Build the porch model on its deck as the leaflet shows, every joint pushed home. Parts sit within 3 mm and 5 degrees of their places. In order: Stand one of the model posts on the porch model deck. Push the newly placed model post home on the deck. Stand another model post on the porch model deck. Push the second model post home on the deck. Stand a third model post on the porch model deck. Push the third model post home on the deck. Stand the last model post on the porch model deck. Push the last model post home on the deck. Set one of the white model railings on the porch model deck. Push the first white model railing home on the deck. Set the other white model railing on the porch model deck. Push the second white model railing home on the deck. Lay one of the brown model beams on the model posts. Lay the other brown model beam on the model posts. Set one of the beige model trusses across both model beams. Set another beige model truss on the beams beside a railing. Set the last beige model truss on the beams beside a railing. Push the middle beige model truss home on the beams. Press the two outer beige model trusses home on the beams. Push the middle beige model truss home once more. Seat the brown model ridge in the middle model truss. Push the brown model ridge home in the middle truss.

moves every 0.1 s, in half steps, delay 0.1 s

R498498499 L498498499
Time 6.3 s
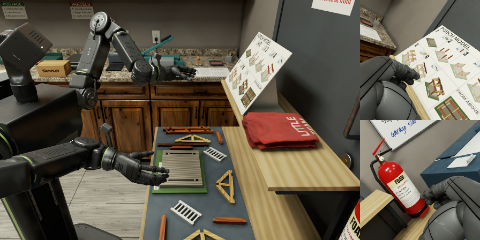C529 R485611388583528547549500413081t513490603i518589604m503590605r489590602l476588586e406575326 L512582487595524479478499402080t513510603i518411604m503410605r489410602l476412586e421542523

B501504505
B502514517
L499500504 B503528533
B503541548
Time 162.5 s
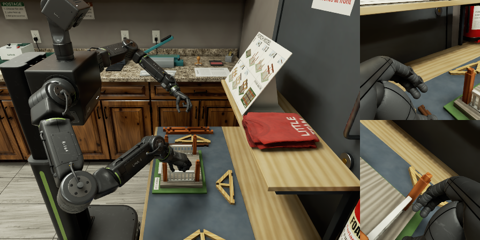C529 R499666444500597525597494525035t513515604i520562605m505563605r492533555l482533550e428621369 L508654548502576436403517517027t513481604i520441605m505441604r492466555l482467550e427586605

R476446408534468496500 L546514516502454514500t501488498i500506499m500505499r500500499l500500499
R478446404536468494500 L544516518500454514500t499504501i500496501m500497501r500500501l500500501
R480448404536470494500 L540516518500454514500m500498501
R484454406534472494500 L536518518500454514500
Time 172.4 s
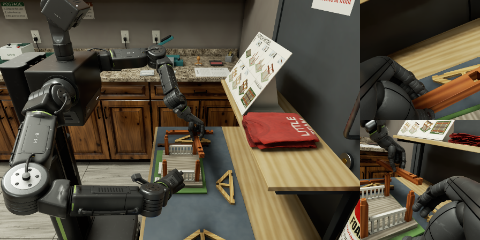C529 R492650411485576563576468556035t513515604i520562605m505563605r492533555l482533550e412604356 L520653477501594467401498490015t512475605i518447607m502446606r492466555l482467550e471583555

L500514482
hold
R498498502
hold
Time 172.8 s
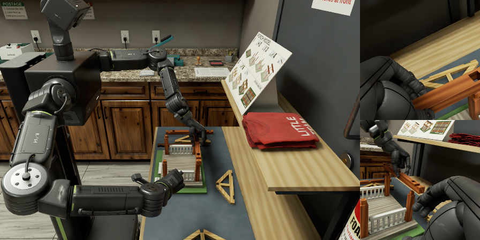C529 R491650411485576563576468556035t513515604i520562605m505563605r492533555l482533550e412604356 L520656473499594467400498497015t512475605i518447607m502446606r492466555l482467550e472584553

hold
hold
hold
L498500504
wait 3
L498502502
L498508502
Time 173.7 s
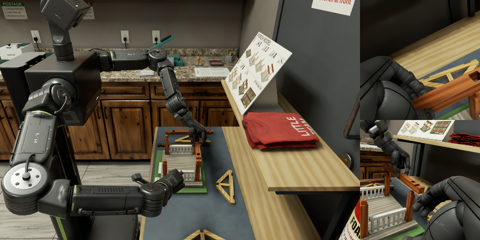C529 R492650411485576563576468556035t513515604i520562605m505563605r492533555l482533550e412604356 L520656474499594467400498496015t512475605i518447607m502446606r492466555l482467550e472585553

L496512502
L496514502
L496514502
L496514502
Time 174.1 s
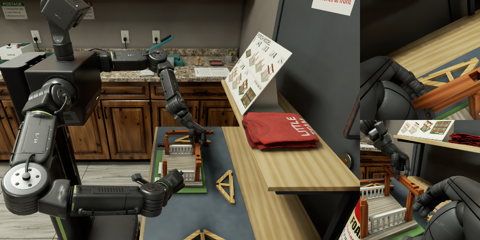C529 R492650411485576563576468556035t513515604i520562605m505563605r492533555l482533550e412604356 L520659474499594467400498497015t512475605i518447607m502446606r492466555l482467550e472586553

L498514502
L498512502
L498510502
L498506502
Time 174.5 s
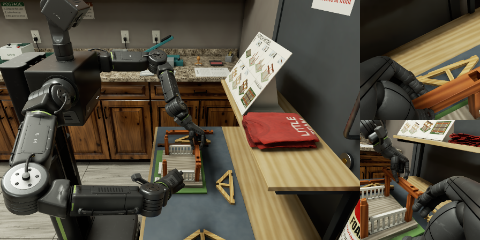C529 R491650411485576563576468556035t513515604i520562605m505563605r492533555l482533550e412604356 L520661474499594467400498496015t512474605i518447607m502446606r492466555l482467550e472588553

hold
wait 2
Lt500499500i500506498m500502499
Lt500501500i500501500m500501500
Li500499500m500499500
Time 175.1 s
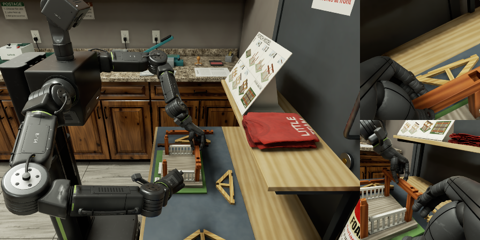C529 R492650411485576563576468556035t513515604i520562605m505563605r492533555l482533550e412604356 L520661474499594467400498496015t512475605i518447607m502446606r492466555l482467550e472588553

L498496502t500500499i499498500m500498500
L498484508t500501500i499497500m500497500
L498470512500502500500t500502500i499497500m500497500
L498462514500510498500t501506500i501492499m501494500
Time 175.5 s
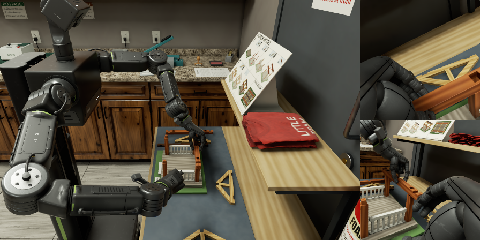C529 R492650411485576563576468556035t513515604i520562605m505563605r492533555l482533550e412604356 L520660474499594467400498496021t512478605i517445607m502444606r492466555l482467550e472587554

L500464514502518496500t501504500i502495499m502496499e498468518
Re502504502 L498472510504528494500t501502500m502498499e496468512
L500480508506536494500i502500499m502500499
L498488506506542494500
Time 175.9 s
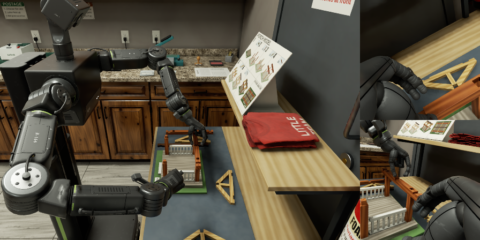C529 R492650411485576563576468556035t513515604i520562605m505563605r492533555l482533550e412604356 L520655476498595468400500508029t513482605i519439606m504440606r492466555l482467550e471582557

L500492504506544492500
L498494504508544492500
L498494504508544492500
L498494502508544492500
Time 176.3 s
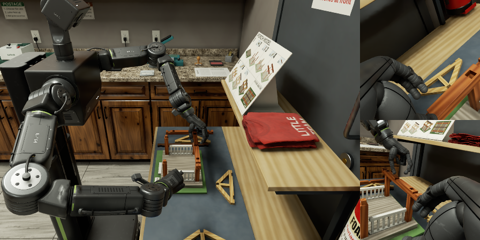C529 R492650411485576563576468556035t513515604i520562605m505563605r492533555l482533550e412604356 L520654477494596474406504533029t513481605i520440605m505440605r492466555l482467550e470578557

L498494502506544492500i500501500e500474490
L498494504506544492500e500478490
L498494506506544492500e500488494
L500492504508544492500e500508502
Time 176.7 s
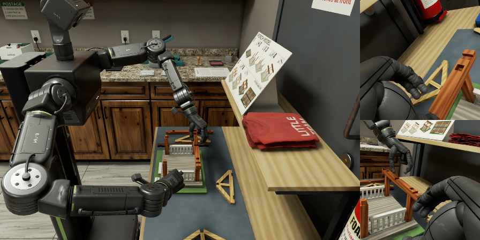C529 R492650411485576563576468556035t513515604i520562605m505563605r492533555l482533550e412604356 L520653477492598479418505557028t513481605i520441605m505440605r492466555l482467550e470574556

L498494502508544490500e500532512
L496496504506546492500
L496496504506546492500
L496496506506546492500
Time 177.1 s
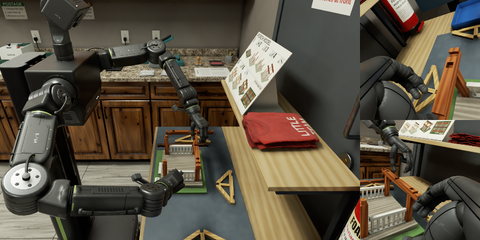C529 R492650411485576563576468556035t513515604i520562605m505563605r492533555l482533550e412604356 L520652478493599486436506576028t513481605i520441605m505440605r492466555l482467550e470580559

L496498504506546492500
L496500504506546492500
L496500504506546492500
L496502504506546492500
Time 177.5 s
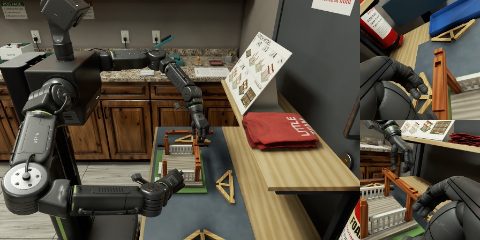C529 R492650411485576563576468556035t513515604i520562605m505563605r492533555l482533550e412604356 L520652478494599492459505591028t513481605i520441605m505440605r492466555l482467550e470588559

L496504504508546492500
L496506502508544490500
L498508502506542492500e506514472
L498510502506534492500e506510474
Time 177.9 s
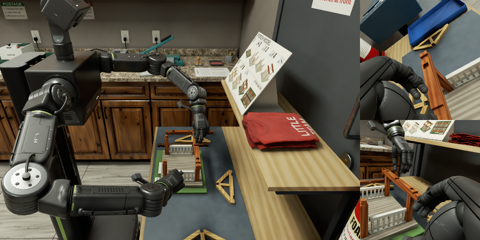C529 R492650411485576563576468556035t513515604i520562605m505563605r492533555l482533550e412604356 L520653479497600497481503598028t513481605i520441605m505440605r492466555l482467550e470592557

L498510502504524496500
L498508504502514496500
hold
hold
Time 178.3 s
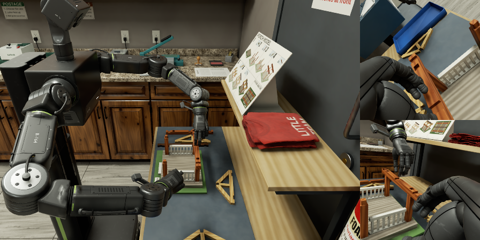C529 R492650411485576563576468556035t513515604i520562605m505563605r492533555l482533550e412604356 L520655479500600499498501600028t513481605i520441605m505440605r492466555l482467550e471593554

L496498502500500500500
hold
hold
L496510502
L496520502
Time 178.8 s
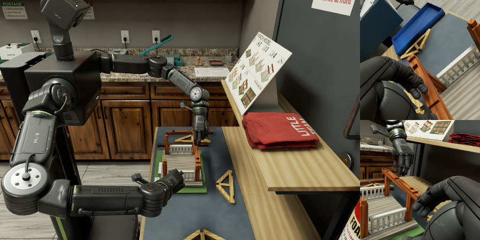C529 R492650411485576563576468556035t513515604i520562605m505563605r492533555l482533550e412604356 L520655479500600500499500600028t513481605i520441605m505440605r492466555l482467550e471594554

L496524502502500500500
L496522500
L498518500
L498516502
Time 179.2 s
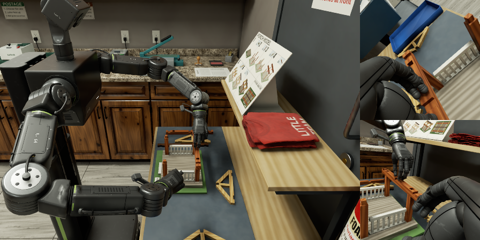C529 R491650411485576563576468556035t513515604i520562605m505563605r492533555l482533550e412604356 L519658479500600500499500600028t513482605i520441605m505440605r492466555l482467550e471595553

L498522502
L500526504
L500530504t500499500
L500530504m500500501
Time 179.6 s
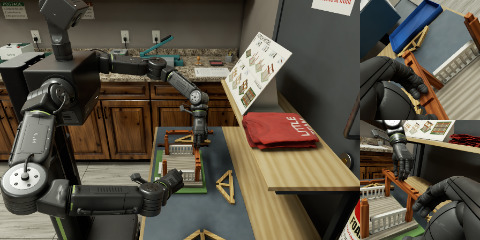C529 R491650411485576563576468556035t513515604i520562605m505563605r492533555l482533550e412604356 L519659479500600501499499600029t513482604i520441605m505440605r492466555l482467550e471596552

L498526504i500499501
L498520504t500495499i500501500m500501500
L498512504t501488498i500504500m500504499r500500498l500500498
L498506504t501482496i499507499m500507498l501500498
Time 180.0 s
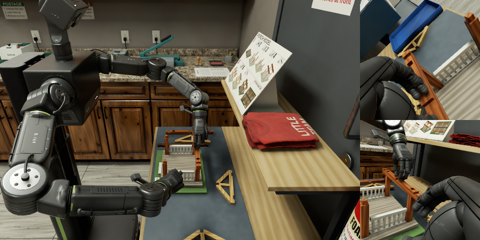C529 R491650411485576563576468556035t513515604i520562605m505563605r492533555l482533550e412604356 L520659479500600501499499600028t513482604i520441605m505441605r492466555l482467550e471596552

Lr500500497
Lt499507502i500497501m500496502r500500502l500500501
Lt499513503i501495501m500494502r500500502
Li501494501
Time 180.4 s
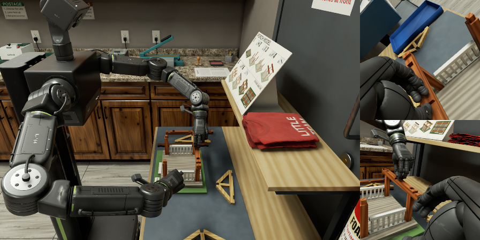C529 R492650411485576563576468556035t513515604i520562605m505563605r492533555l482533550e412604356 L520659478500600500499500600015t513472603i519444605m505444604r492467554l482467549e471596552

Lt500507501i501494501m500497501
Lt500506501m500497501
Lt500506501
Lt500506501i501496501e492532502
Lm501497501e488556500
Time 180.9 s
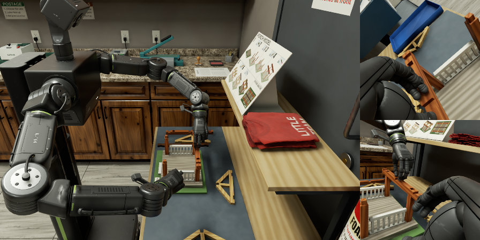C529 R491650411485576563576468556035t513515604i520562605m505563605r492533555l482533550e412604356 L520658479500600500499500600026t513480604i520440605m505441605r492467555l482467550e471596552

L498506504e482570500
L498506504e480572494
Lm500498500e478572488
Lt499505500i500496500m500496500e478570482
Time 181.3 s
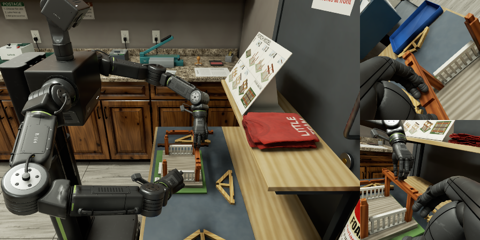C529 R491650411485576563576468556035t513515604i520562605m505563605r492533555l482533550e412604356 L519658479500600500499500600030t513482605i520439606m506440605r492467555l482467550e468608552

L498498504500498500500t499507500i500494500m500494500
L498486504500496500500i500493500m500494500
L498470506496486500500t500506500
L498456508494474498500t500499500i499500500m499500500
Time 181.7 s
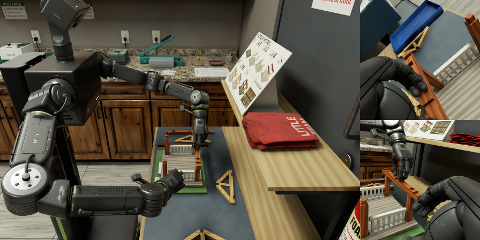C529 R492650411485576563576468556035t513515604i520562605m505563605r492533555l482533550e412604356 L519658479500600500498500600040t512487605i520434606m506435605r492467555l482467550e466614551

L496452512490464498500t501497500i499503500m500502500
L496452516490458500500m500503500
L494458518488456500500t500498500
L496464520488456500500
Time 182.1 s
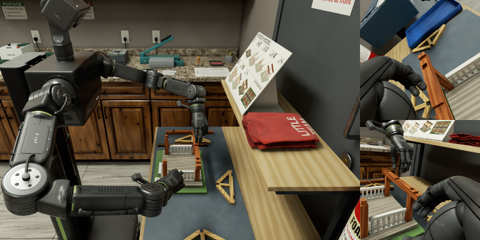C529 R491650411485576563576468556035t513515604i520562605m505563605r492533555l482533550e412604356 L519650480501600495477505597038t513486605i520435606m505436605r492467555l482467550e464613560

L494470524488454500500
L494474530488454500500
L492480534488454500500
L492484536488454500500
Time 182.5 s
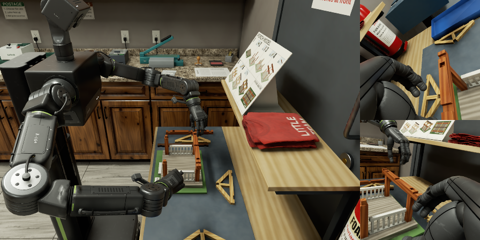C529 R492650411485576563576468556035t513515604i520562605m505563605r492533555l482533550e412604356 L519645484503599489452511587037t512486605i519436606m505436605r492467555l482467550e460613568

L492488538488454500500
L492494542488454500500
L492498546488454500500
R498498502 L490502548488452500500
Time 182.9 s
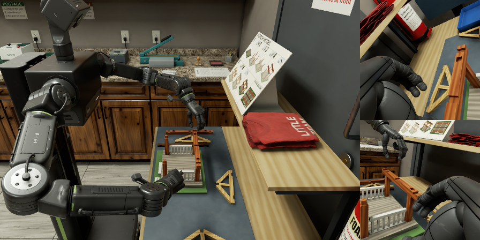C529 R492650411485576563576468556035t513515604i520562605m505563605r492533555l482533550e412604356 L518643491507598483430517569037t512486605i519436606m505436605r492467555l482467550e454615575

L490504550488452500500
L490508552488454498500
L490512554488454498500
L490516556488454500500
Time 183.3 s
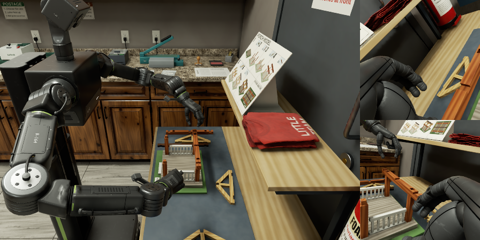C529 R492650411485576563576468556035t513515604i520562605m505563605r492533555l482533550e412604356 L517644499513597479414521546037t512486605i519436606m505436605r492467555l482467550e447619581

L488518556488454500500
L490520558488454500500
L490524558488454500500
L490526560490454500500
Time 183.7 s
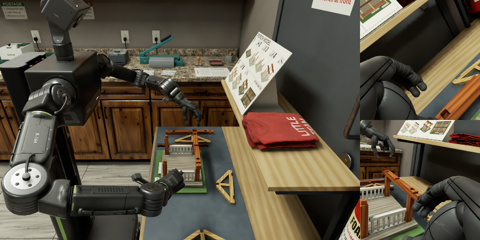C529 R492650411485576563576468556035t513515604i520562605m505563605r492533555l482533550e412604356 L516647508519595476405524519037t512486605i519436606m505436605r492467555l482467550e440623585

L488528560490452500500
L488530560490452498500
L488532560488452498500
L490534560488454498500
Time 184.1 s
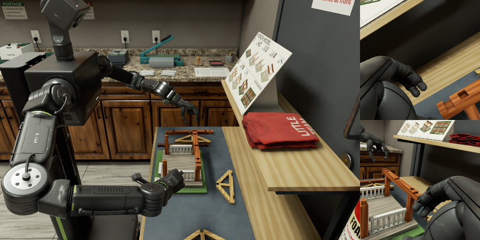C529 R492650411485576563576468556035t513515604i520562605m505563605r492533555l482533550e412604356 L514651517525594476403524494037t512486605i519436606m505436605r492467555l482467550e435627586

L488536560490454500500
L490538560490454500500
L488538560490454500500
L490538558490452500500
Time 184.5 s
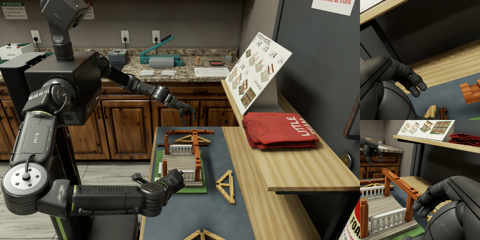C529 R492650411485576563576468556035t513515604i520562605m505563605r492533555l482533550e412604356 L513657527532592478409523466037t512486605i519436606m505436605r492467555l482467550e428631587

L490538558488452500500
L490540556488454500500
L490540554490454500500e480518490
L490540552490454500500e484518486
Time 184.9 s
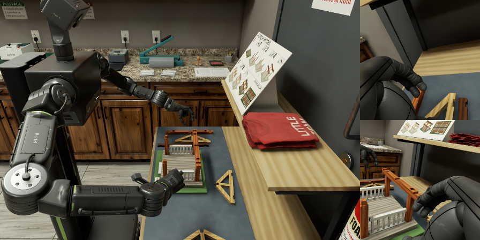C529 R492650411485576563576468556035t513515604i520562605m505563605r492533555l482533550e412604356 L511665539538591481424519438037t512486605i519436606m505436605r492467555l482467550e422636586

L492536548490454498500e478538468
L494536546488454498500e452582420
L492538546488452500500e439604382
L488540548490452500500e443598364
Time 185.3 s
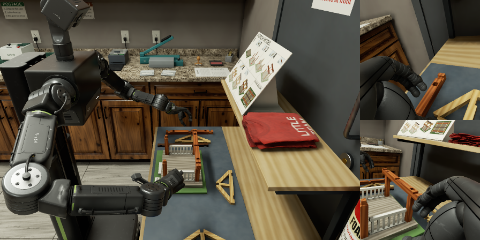C529 R492650411485576563576468556035t513515604i520562605m505563605r492533555l482533550e412604356 L511671547543589486443514419037t512486605i519436606m505436605r492467555l482467550e415646575

L486540546490450500500e459574366
L488540542490452500500e477554376
L492538536490452500500e493538384
L494536534490452500500e504526396
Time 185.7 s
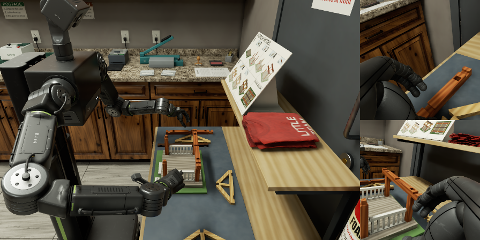C529 R491650411485576563576468556035t513515604i520562605m505563605r492533555l482533550e412604356 L509678554546588492469508405037t512486605i519436606m505436605r492467555l482467550e410657554

L494536530490454500500e512514410
L494536528490456500500e518508426
L494536524494466500500e516502448
L496530520496478500500
